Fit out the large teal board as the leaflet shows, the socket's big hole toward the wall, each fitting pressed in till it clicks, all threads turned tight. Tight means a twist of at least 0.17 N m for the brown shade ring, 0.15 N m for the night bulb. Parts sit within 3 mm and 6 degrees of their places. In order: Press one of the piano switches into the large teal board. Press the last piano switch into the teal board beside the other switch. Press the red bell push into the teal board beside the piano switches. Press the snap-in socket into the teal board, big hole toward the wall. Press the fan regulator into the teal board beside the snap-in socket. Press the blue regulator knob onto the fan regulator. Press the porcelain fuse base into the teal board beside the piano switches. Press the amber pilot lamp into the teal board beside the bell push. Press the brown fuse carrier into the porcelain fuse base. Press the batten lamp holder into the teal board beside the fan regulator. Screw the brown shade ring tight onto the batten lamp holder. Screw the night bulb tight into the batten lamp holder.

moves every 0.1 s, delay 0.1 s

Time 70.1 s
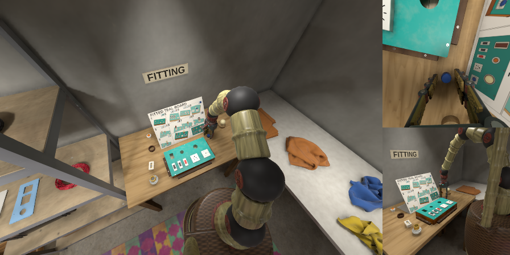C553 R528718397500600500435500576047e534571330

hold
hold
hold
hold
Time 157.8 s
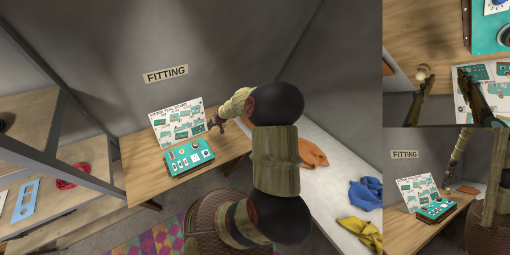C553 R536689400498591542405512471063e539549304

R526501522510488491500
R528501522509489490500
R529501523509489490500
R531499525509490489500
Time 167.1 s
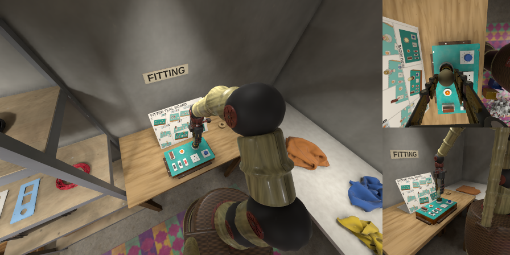C553 R501686367500600500543500410042e525545297

R501506499
R501506499
R501505499
R501505499
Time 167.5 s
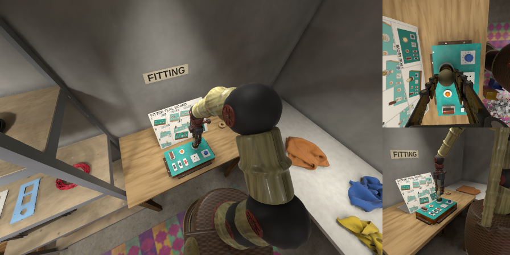C553 R501688368500600500543500410042e525546299

R501505499
R501500499
hold
hold
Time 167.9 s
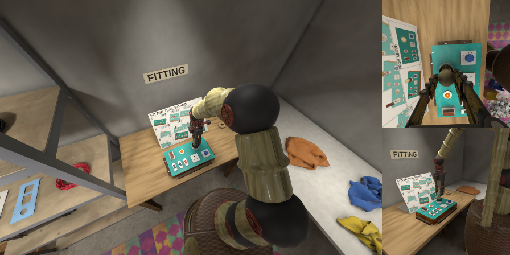C553 R501690367500600500543500410042e524547299

hold
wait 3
R500501499
R500502499
R501504499
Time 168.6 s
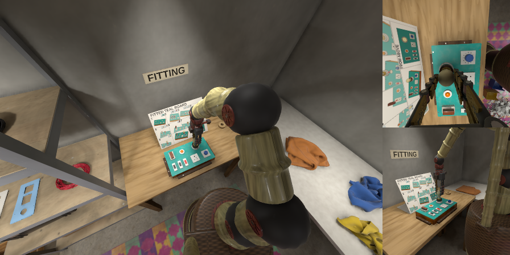C553 R501689367500600500543500410042e524547299

R501505499
R501506499
R501505499
R501500499500500500500
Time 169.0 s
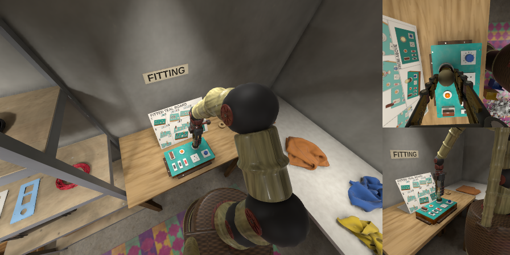C553 R501690367501600500543499410042e524547300

R501500499500500500500
hold
hold
hold
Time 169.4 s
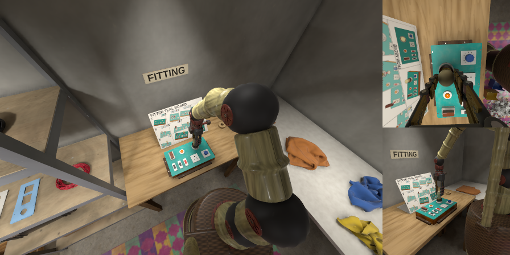C553 R501690367501600500543500410042e524547300

hold
R500500499501504500500
R500500499501521500500
R500500499500540500500
R501501499500549500500
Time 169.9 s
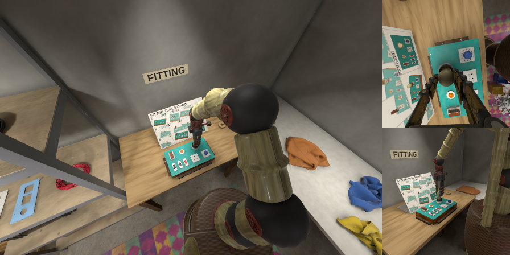C553 R501691367501600500522500403042e524547300

R501501499501551500500
R501501499501551500500
R501501499501550500500
R501501499501551500500
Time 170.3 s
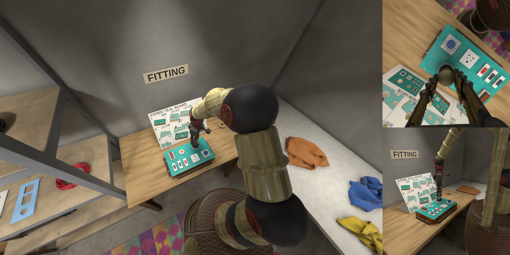C553 R501691367501600500449500414042e524547300

R501501500501551500500
R501501499501551500500
R501501499501551500500
R501501499500551500500
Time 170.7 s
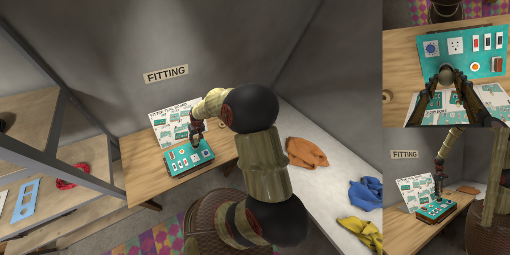C553 R501691367500600500404500473042e524547300

R501501500500550500500
R501501499500550500500
R501501499500551500500
R501501499500551500500
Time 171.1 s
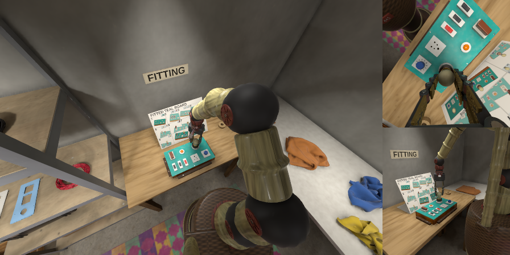C553 R501691367500600500411500546042e524547300

R501501499500551500500
R501501499500551500500
R501501499500551500500
R501501499500551500500
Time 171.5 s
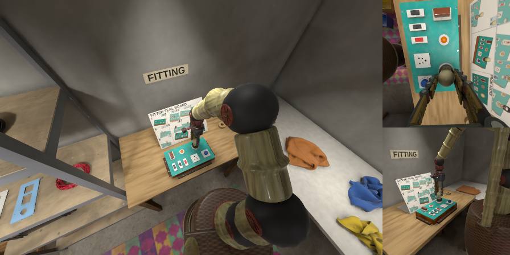C553 R501691367500600501468499595042e524547300

R501501499500551500500
R501501499500551500500
R501501499500551500500
R501501499500551500500
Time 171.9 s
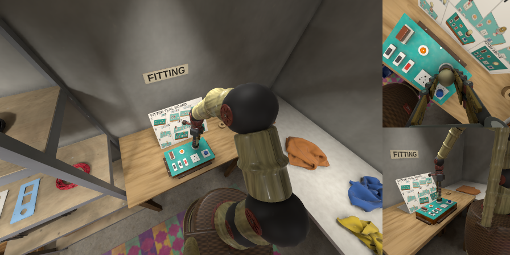C553 R501691367500600501542499591042e524547300

R501501499500547500500
R501501499500530500500
hold
hold
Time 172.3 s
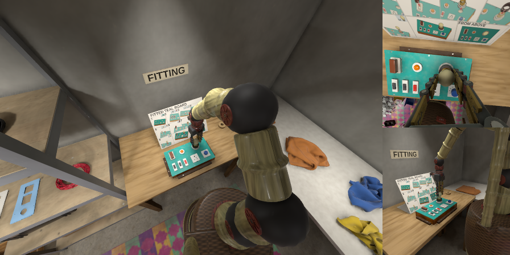C553 R501691367501600501584499555042e524547300

hold
R501501499500500500511
hold
hold
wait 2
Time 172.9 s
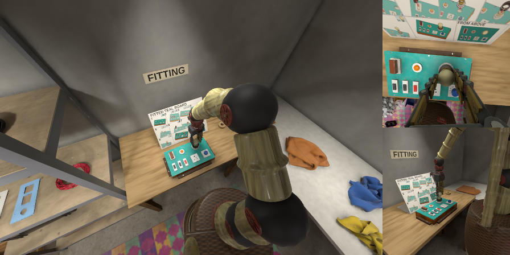C553 R501691367501600500584499555047e524547300

hold
R501500499500489501500
R501501499500468501500
R501501499500453500500
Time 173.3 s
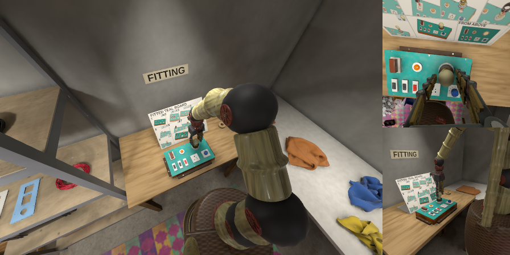C553 R501691367500600500580500560053e524547300

R501500499500449500500
R500500500500449500500
R501500499500449500500
R501501499500448500500
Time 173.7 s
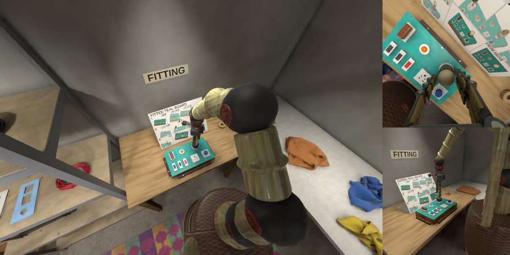C553 R501691367500600500520500598053e524547300

R501500499500448500500
R501500499500448500500
R501500499500449500500
R501501499500449500500
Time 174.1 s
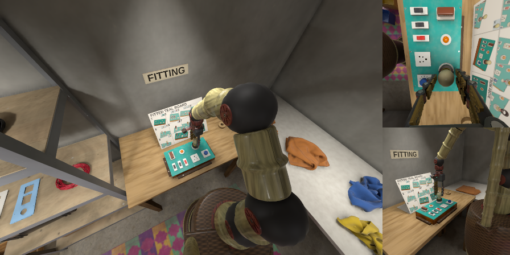C553 R501691367501600500445500584053e524547300

R501501499500448500500
R501501499500448500500
R501500499500449500500
R501500499500449500500
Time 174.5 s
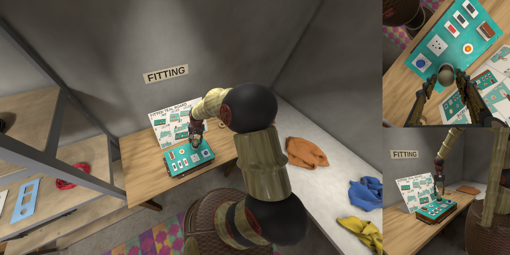C553 R501691367501600500402501522053e524547300

R501500499500448500500
R501501500500448500500
R501501500500449500500
R501500499500449500500
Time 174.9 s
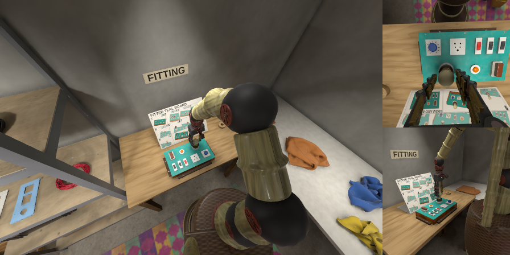C553 R501691367501600501415501447053e524547300

R501500499500448500500
R501500499500448500500
R501501499500448500500
R501501499500449500500
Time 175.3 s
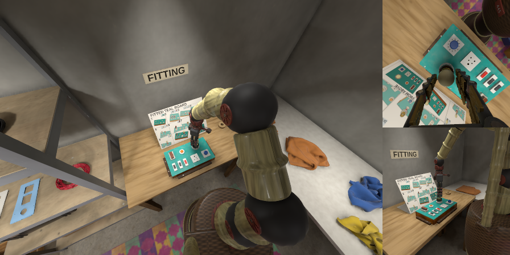C553 R501691367501600501476501403053e524547300

R501500499500449500500
R500500499500448500500
R500500499500448500500
R501501499500449500500
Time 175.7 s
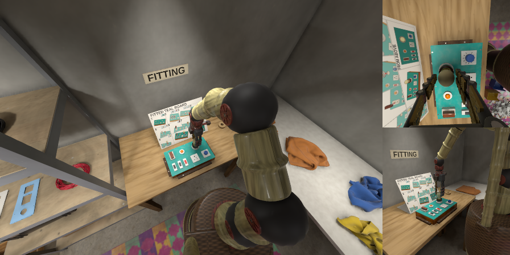C553 R501691367501600500551500414053e524547300

R501500500500449500500
R501500499500448500500
R501500499500448501500
R501501499500460501500
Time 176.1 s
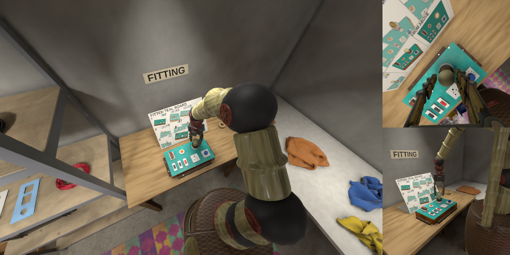C553 R501691367501600501597499474053e524547300

R501501499500481500500
hold
hold
hold
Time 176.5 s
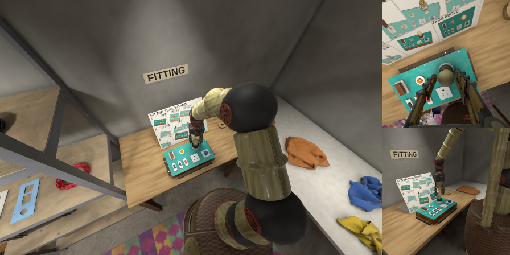C553 R501691367501600500599499510053e524547300

R501500499500500500486
hold
hold
hold
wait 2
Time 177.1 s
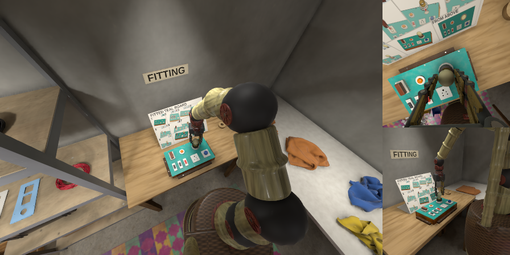C553 R501691367501600500599499510044e524547300

hold
R501500499500500500495
R501501499500512500500
R501501499500532500500
